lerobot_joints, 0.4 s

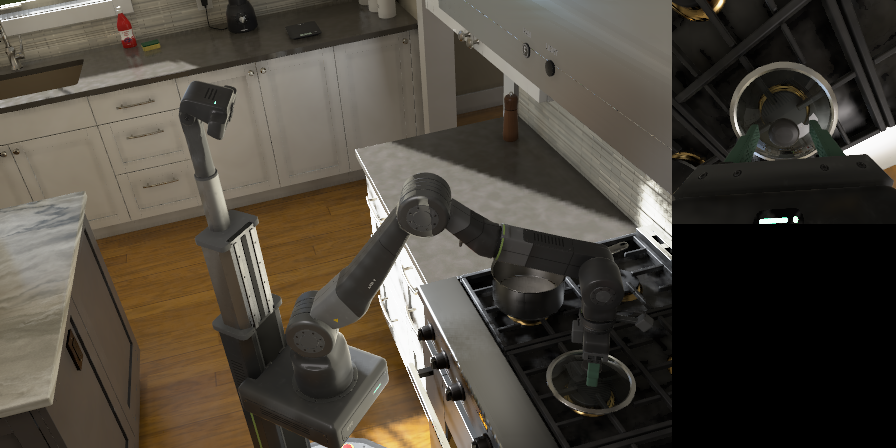R joints -22 46 59 0 75 5, 653 168 89, 0 0 -100, 28 -96 0, 70. Torso joints 457. Camera 874 -911 1214, -51 66 -56, 84 53 -13
{"j1.pos": -21.8, "j2.pos": 46.3, "j3.pos": 58.8, "j4.pos": 0.0, "j5.pos": 74.8, "j6.pos": 5.4, "grip.pos": 64, "t1.pos": 456.9}

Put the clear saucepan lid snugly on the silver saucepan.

{"j1.pos": -21.9, "j2.pos": 46.3, "j3.pos": 59.1, "j4.pos": 0.0, "j5.pos": 74.5, "j6.pos": 5.4, "grip.pos": 28, "t1.pos": 456.9}
